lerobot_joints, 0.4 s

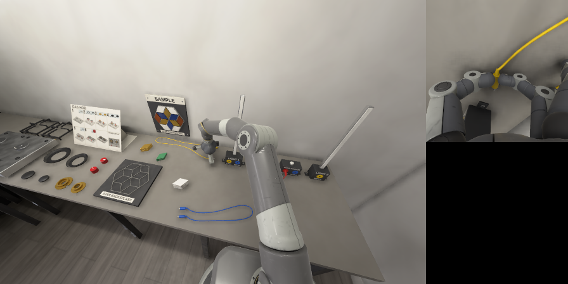R joints -15 55 25 71 -48 69 3, 668 320 5, 5 -5 -100, 92 39 3, 3, tips 0 -15 157, 30 115 164, 0 11 159, -30 113 165. Torso joints 755. Base. Camera 22 173 751, 73 14 -66, 19 -98 0
{"j1.pos": -15.0, "j2.pos": 55.2, "j3.pos": 25.1, "j4.pos": 70.8, "j5.pos": -47.8, "j6.pos": 69.4, "j7.pos": 3.1, "grip.pos": 2, "thumb_x.pos": 0.0, "thumb_y.pos": -15.4, "thumb_z.pos": 156.8, "index_x.pos": 30.3, "index_y.pos": 115.2, "index_z.pos": 164.2, "middle_x.pos": 0.0, "middle_y.pos": 11.2, "middle_z.pos": 159.1, "ring_x.pos": -30.3, "ring_y.pos": 113.0, "ring_z.pos": 165.4, "t1.pos": 754.6, "forward.pos": 0.0, "left.pos": 0.0, "turn_left.pos": 0.0}

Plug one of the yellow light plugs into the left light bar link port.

{"j1.pos": -11.2, "j2.pos": 48.1, "j3.pos": 28.6, "j4.pos": 77.8, "j5.pos": -48.0, "j6.pos": 65.9, "j7.pos": -3.2, "grip.pos": 0, "thumb_x.pos": 0.0, "thumb_y.pos": 7.2, "thumb_z.pos": 141.5, "index_x.pos": 30.3, "index_y.pos": 102.0, "index_z.pos": 171.9, "middle_x.pos": 0.0, "middle_y.pos": -23.3, "middle_z.pos": 131.2, "ring_x.pos": -30.3, "ring_y.pos": 101.4, "ring_z.pos": 172.6, "t1.pos": 755.5, "forward.pos": 0.0, "left.pos": 0.0, "turn_left.pos": 0.0}
